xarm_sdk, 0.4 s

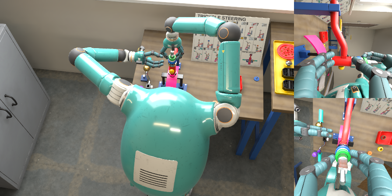R 433 90 313, 1 0 -100, 34 -94 0, 34, tips 0 -27 145, 12 24 146, -12 25 147. L 468 166 218, 13 -99 -2, -1 -2 100, 42, tips 0 30 146, 12 -29 147, -12 -29 147. Base. Camera -630 -194 1704, 48 21 -85, 29 -95 -7
right.set_servo_cartesian([433.4, 90.4, 313.5, -180.0, -0.4, 19.8])
right.set_gripper_position(231)
right.move_thumb(0.0, -27.2, 145.3)
right.move_index(11.5, 23.7, 146.4)
right.move_middle(-11.5, 24.7, 146.5)
left.set_servo_cartesian([468.2, 166.5, 218.0, 90.9, -0.5, 7.6])
left.set_gripper_position(283)
left.move_thumb(0.0, 30.2, 145.7)
left.move_index(11.5, -29.1, 146.8)
left.move_middle(-11.5, -28.6, 146.7)
base.move(0.0, 0.0, 0.0)

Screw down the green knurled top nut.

right.set_servo_cartesian([433.2, 90.3, 313.4, -180.0, -0.4, 36.4])
right.set_gripper_position(233)
right.move_thumb(0.0, -26.7, 145.1)
right.move_index(11.5, 23.4, 146.2)
right.move_middle(-11.5, 24.4, 146.4)
left.set_servo_cartesian([468.1, 166.5, 218.1, 90.9, -0.5, 7.6])
left.set_gripper_position(284)
left.move_thumb(0.0, 29.9, 145.7)
left.move_index(11.5, -28.4, 147.0)
left.move_middle(-11.5, -29.3, 146.5)
